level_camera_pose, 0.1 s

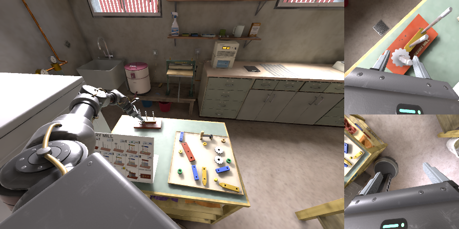R 612 345 -26, 0 100 0, 82 0 -57, 110. L -258 659 716, 42 88 23, 47 0 -88, 61. Base. Head 35 41. Camera 1548, 0 66 75, 100 0 0
R653586244500600500582500443110 L436665429542588523547500412061 B500500500 E500500

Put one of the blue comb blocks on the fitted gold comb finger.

R653586243 L436653429542588523548500412061
